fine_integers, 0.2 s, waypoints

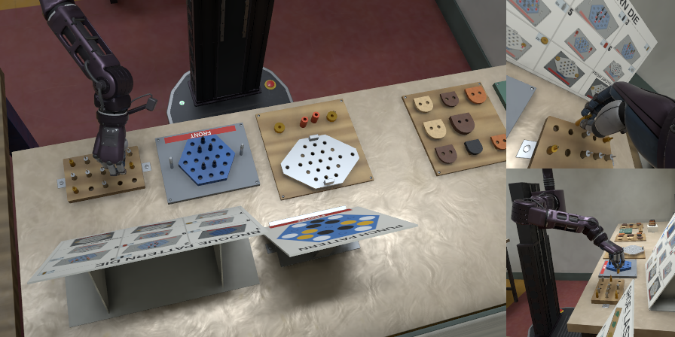R 462 -428 895, 9 -3 -100, 92 -37 9, 2, tips 13 32 104, 20 47 105, 6 45 105, -8 34 50, -18 33 45. Base. Camera 964 -362 1908, -38 20 -90, 29 95 9
46217,-42775,89487,25401,17124,835,160,1310,3184,10407,2030,4713,10515,577,4494,10525,-840,3396,5001,-1762,3268,4504,0,0,0

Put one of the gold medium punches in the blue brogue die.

46127,-37762,90956,24817,18027,753,0,1372,4191,10072,1891,4140,10314,526,4004,10297,-840,3496,4801,-1762,3369,4404,12,10,2
